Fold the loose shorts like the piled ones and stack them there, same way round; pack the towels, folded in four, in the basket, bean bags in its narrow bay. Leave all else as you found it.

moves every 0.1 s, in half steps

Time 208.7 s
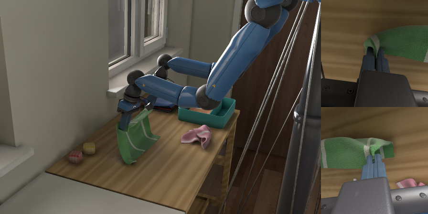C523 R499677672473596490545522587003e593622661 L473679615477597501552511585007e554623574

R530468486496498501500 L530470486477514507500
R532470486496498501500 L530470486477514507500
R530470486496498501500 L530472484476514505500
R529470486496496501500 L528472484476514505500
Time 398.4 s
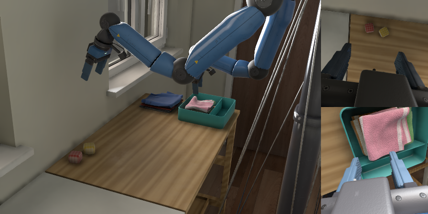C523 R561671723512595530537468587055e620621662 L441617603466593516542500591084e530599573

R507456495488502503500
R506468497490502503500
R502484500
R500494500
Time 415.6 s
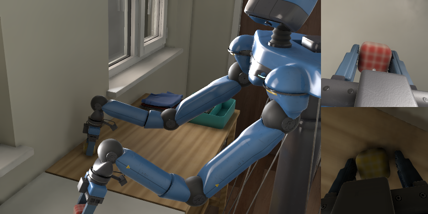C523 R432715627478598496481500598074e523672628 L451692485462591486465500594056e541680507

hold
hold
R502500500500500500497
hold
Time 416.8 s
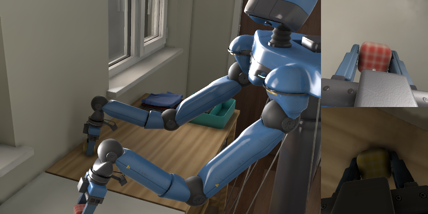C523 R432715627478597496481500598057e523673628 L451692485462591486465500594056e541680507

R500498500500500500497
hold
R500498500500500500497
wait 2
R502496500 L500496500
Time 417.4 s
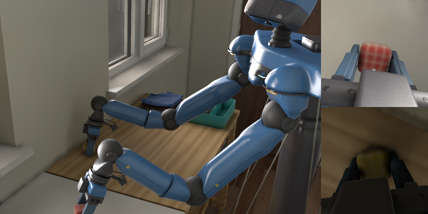C523 R432715627478597496481500598056e523672628 L451692485462591486465500594056e541680507

R502490500e500492500 L500490500e500492500
R500482500e500482500 L502482500e500482500
R500472500e500472500 L502472500e502474500
R502464500e500466500 L502464500e500466500
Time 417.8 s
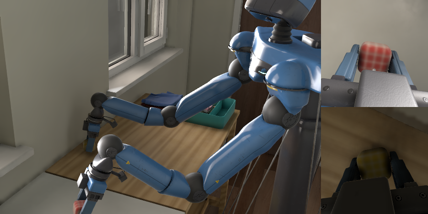C523 R432710627478597496481500598056e523669628 L451688485462591486465500594056e541676506

R502456500e500462500 L502456500e500460500
R502450500e500458500 L502450500e498456500
R500450500e498456500 L500450500e498454500
R500452500e498456500 L500454500e498456500
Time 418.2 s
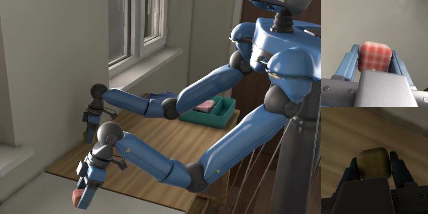C523 R432700627478597496481500598056e523660628 L451677485462591486465500594056e540667506

R500458500e500460500 L500458502e500458500
R500458500e500460500 L500458502e500460500
R502458500e500460500 L502458500e500460500
R502460500e500460500 L502460500e500460500
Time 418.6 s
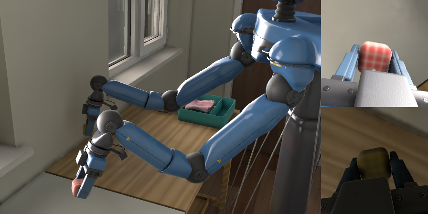C523 R432690627478597496481500598056e523650628 L451668485462591486465500594056e540658506

R502460500e500460500 L502458500e500460500
R500460500e500460500 L500460500e500460500
R500456500e500460500 L500458500e500460500
R500458502e500460500 L502458500e500460500
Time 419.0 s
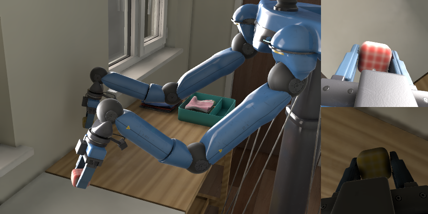C523 R432683627478597496481500598056e523642628 L451660485462591486465500594056e540649506

R500460502e500460500 L502460500e500460500
R502458500e500460500 L500458500e500460500
R502460500e500460500 L500460500e500460500
R500460500e500460500 L502458500e500460500
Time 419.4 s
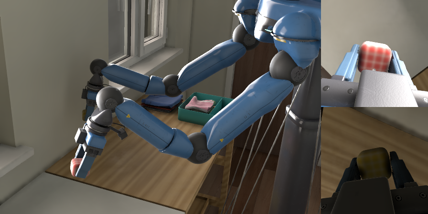C523 R432674627478597496481500598056e523633628 L451651485462591486465500594056e540640506

R500460500e500460500 L502460500e500462500
R500460500e500462500 L500460500e500462500
R502460500e500462500 L500460500e500462500
R502460500e500462500 L502460502e500462500
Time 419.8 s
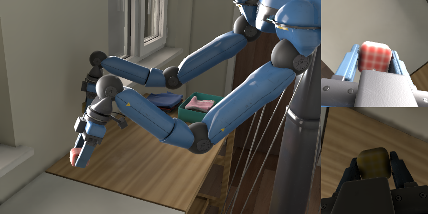C523 R432664627478597496481500598056e523624628 L451641485462591486465500594056e540631506

R502462500e500462500 L502462502e502462500
R500460500e500460500 L502460500e500460500
R500458500e500460500 L500458500e500460500
R500458500e500460500 L500458500e500460500
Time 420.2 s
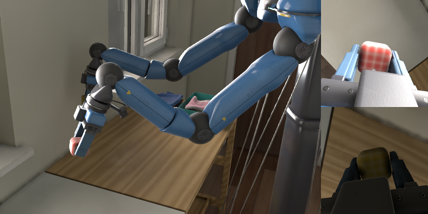C523 R432655627478597496481500598056e523615628 L451633485462591486465500594056e540623506

R502460500e500460500 L500462500e500460500
R502466500e502462500 L502466500e504462499
R502474500e502466500 L502474500e504468501
R500484500e500480500 L502484500e502482500
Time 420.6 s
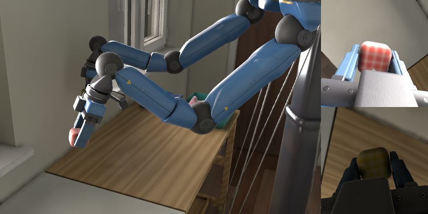C523 R432649627478597496481500598056e523607628 L451626485462591486465500594056e541615507

Re500494500 Le500494500
hold
hold
R514502496500498500500 L512506513
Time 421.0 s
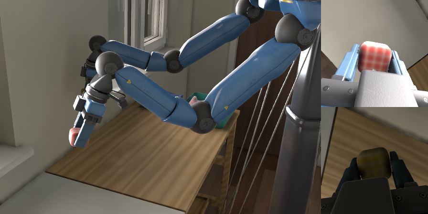C523 R432649627478597496481500598056e523606628 L451627485462591486465500594056e541614507

R527508493500496500500 L528516529502498498500
R541516489500494500500 L544530545501496496500
R550522484500492500500 L555538553501496496500
R556526481500492498500 L560542559503496496500
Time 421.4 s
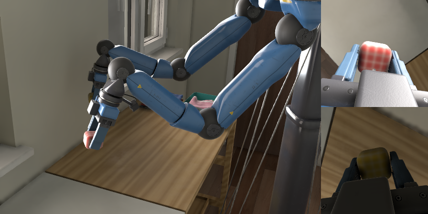C523 R441653624478597495476500597056e530614627 L461634495465593486463500593056e548621511

R554524481500492498500 L560542559503494494500
R554524483502490498500 L560544559503494494500
R554526483502490498500 L558544559503496494500
R554526481500492498500 L558544559503496494500
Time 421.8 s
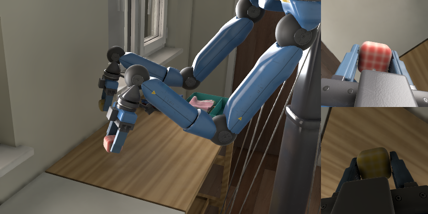C523 R453659620480598494469500595056e540623625 L474644509470594487459499591056e559629517

R554524481500492498500 L560544559501496496500
R554524483500492498500 L560544559501494496500
R556526483500492498500 L560544559503494494500
R556526481500490498500 L558544559503496494500
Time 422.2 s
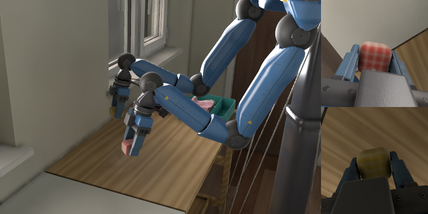C523 R464664617481598493464500593056e551630624 L486653520473595487456500590056e572635522

R554526481500490500500 L558544559503496494500
R552524481500492500500 L558544559503496496500
R554524483502492498500 L560544559503496496500
R554524483502492498500 L560542559503496494500
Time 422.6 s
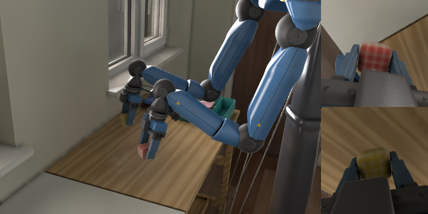C523 R477671612483598492457499590056e562635624 L500664535478597488453500588056e583638524

R554526481500492498500 L558542559503496494500
R554526481500490498500 L558544561503494496500
R554526483500490498500 L558544561503494496500
R554526483500492498500 L560544559503496494500
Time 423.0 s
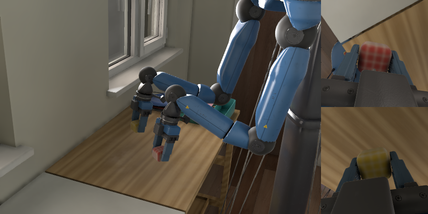C523 R489677608484598491451500587056e573638624 L513674548482598489449500586056e593640524

R552524483500492500500 L558542557503496494500
R542518485500494500500 L546532547503496496500
R531514490500496498500 L532522532
R516508496 L516512516502500498500
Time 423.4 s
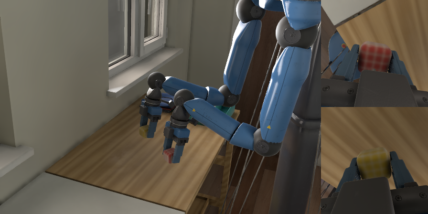C523 R497681605485598491448500585056e582640624 L522680557485598490447500585056e598641523

R504502498
hold
hold
hold
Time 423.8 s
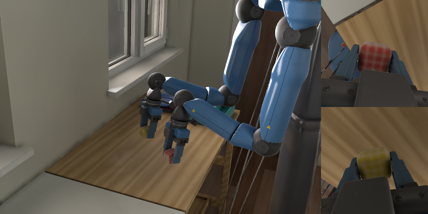C523 R497681605485598491448500585056e583640624 L522681557485598491447500585056e598641523

B500498495
B499494486
L500500502 B498489477
B498485468
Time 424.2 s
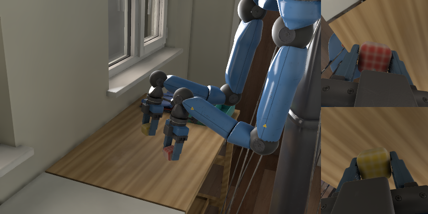C523 R499681614485599492452500588056e585640628 L522681565485598492452500588056e596641526

B497481458
B496477450
B496474443
B495471436
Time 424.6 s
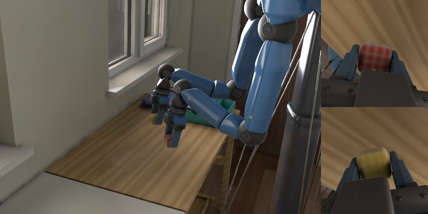C523 R508681644484598494467500594056e594640643 L522681592484598494466500594056e590641540

B494469431
B494467427
B493466424
B493465421
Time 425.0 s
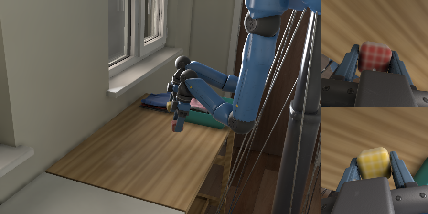C523 R529681683483598498489500599056e612640661 L531681629483598498489500599056e585641562

B493465421
B493465421
B493465423
B494467426
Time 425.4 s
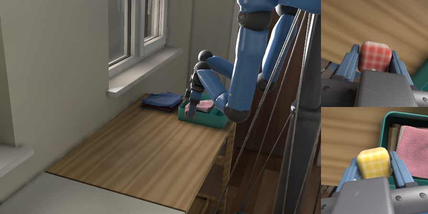C523 R556681713483598501510501599056e636640676 L547681660483598501510500600056e586641586

B494469430
B495471435
B496474442
B496478450
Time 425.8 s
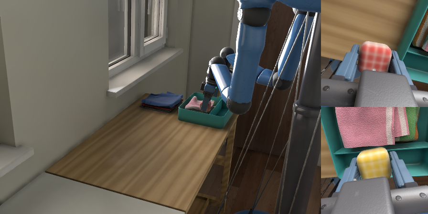C523 R590681738483598505532501595056e657640684 L569681688483598505531500595056e590641606

B497481458
B498485466
B499489475
B499493485
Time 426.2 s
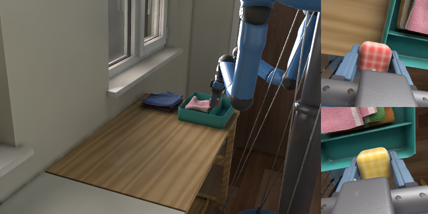C523 R605681745484598507540501592056e669640686 L580681698484598507540500592056e594641616

hold
hold
R498500498
R496508499
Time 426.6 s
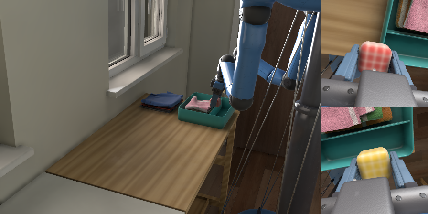C523 R607681746484598507541500591056e671640686 L581681699484598507541500591056e595641617

R494516501
R490526503500498500500
R488536503
R488538503502498500500
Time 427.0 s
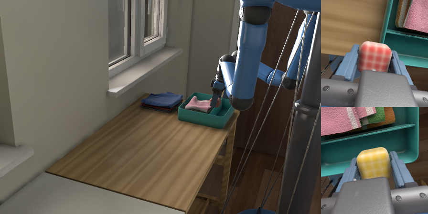C523 R604688747484599507540500592056e670640687 L581681699484598507541500591056e595641617

R490538501502498500500
R494540501
R498540500
R500540502
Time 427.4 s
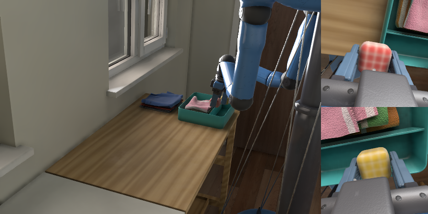C523 R603697747485599507539500592056e669640687 L581681699484598507541500591056e595641617

R500540502
R500540500
R500540498
R500540498
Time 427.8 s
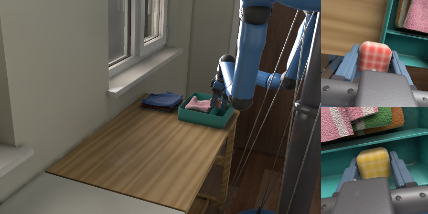C523 R603705747484599507539500592056e669640687 L581681699484598507541500591056e595641617

R500538500
R500532500
R500522500
R500510500
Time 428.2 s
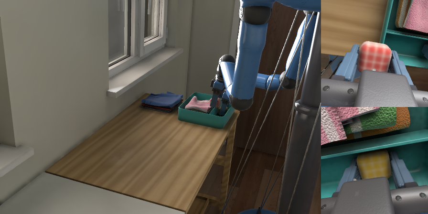C523 R603713747484599507539500592056e668640688 L581681699484598507541500591056e595641617

hold
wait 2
R502500500
hold
R504502501
